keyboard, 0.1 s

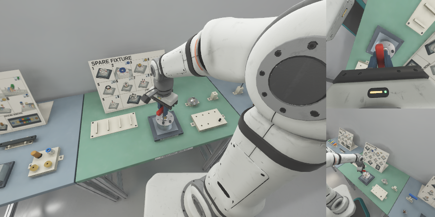R 0 470 383, 0 100 0, -77 0 63, 17. Camera 1489, 0 76 65, 100 0 0

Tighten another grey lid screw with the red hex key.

> e13 x17
